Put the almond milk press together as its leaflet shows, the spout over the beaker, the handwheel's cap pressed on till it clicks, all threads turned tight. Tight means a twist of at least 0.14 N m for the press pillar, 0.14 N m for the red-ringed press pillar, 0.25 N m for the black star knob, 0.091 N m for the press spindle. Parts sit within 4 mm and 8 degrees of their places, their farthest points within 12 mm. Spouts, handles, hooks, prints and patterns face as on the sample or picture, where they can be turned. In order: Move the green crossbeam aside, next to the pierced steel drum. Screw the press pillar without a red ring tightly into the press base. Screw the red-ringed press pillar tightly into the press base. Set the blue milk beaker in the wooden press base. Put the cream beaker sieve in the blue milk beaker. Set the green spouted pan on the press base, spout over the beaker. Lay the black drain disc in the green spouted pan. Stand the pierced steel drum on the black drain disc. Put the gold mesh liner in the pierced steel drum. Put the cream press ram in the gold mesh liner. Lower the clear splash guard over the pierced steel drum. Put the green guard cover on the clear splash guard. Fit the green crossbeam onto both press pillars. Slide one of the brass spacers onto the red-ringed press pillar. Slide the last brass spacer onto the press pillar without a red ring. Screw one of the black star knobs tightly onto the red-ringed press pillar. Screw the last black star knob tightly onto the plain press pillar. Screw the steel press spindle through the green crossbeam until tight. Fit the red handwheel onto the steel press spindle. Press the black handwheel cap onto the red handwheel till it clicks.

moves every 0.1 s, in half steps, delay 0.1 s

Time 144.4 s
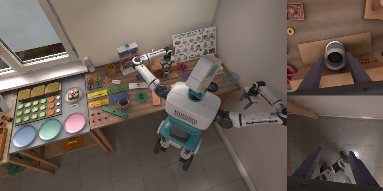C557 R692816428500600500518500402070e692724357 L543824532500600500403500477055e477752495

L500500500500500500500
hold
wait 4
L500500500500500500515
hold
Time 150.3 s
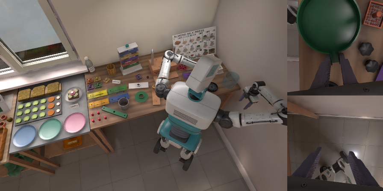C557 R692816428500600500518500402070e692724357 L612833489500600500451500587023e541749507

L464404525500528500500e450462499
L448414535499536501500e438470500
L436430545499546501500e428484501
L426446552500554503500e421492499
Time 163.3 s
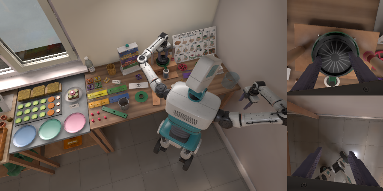C557 R692816428500600500518500402070e692724357 L535808559500600500587500549071e488753502

L503508500
L500510500
L500510500
L500510500
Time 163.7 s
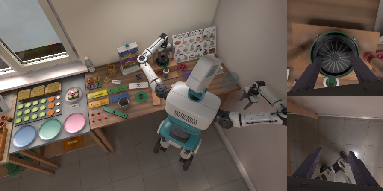C557 R692816428500600500518500402070e692724357 L536810559500600500587500549071e488754502

L500510500
L500512500
L500512500
L500510500
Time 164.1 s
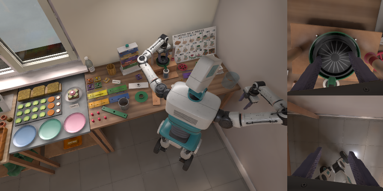C557 R692816428500600500518500402070e692724357 L536813559500600500587500549071e488755502

L500510500
L500510500
L500510500
L500510500
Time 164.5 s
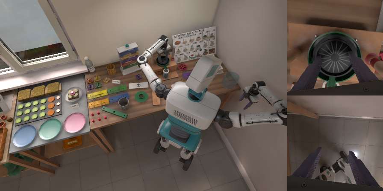C557 R692816428500600500518500402070e692724357 L536815559500600500587500549071e488756502

L500508500
hold
L500500500
hold
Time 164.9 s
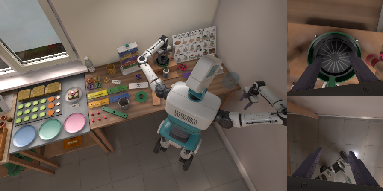C557 R692816428500600500518500402070e692724357 L536816559500600500587500549071e488756502

hold
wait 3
L500500500500500500490
L500502500500500500490
L500502500500500500490
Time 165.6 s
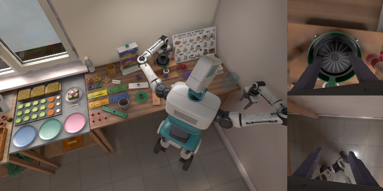C557 R692816428500600500518500402070e692724357 L536816559500600500587500549071e488756502

hold
L500502500500500500491
hold
hold
hold
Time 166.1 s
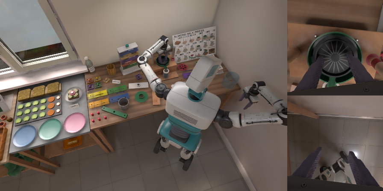C557 R692816428500600500518500402070e692724357 L536816559500600500587500549061e488756502

hold
hold
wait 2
L500474500
L499450496
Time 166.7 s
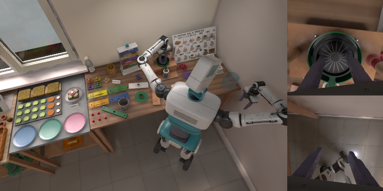C557 R692816428500600500518500402070e692724357 L536816559500600500587500549055e488756502

L495442477
L491446454500502500500
L486462429
L483480410500502500500
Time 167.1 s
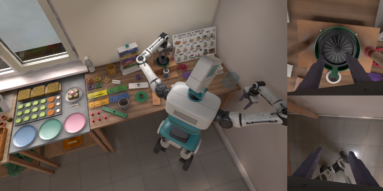C557 R692817428500600500518500402070e692724357 L535804554500600500588500548055e485753500

L479494403
L477504404497504500500
L468520409
L457536420497502500500
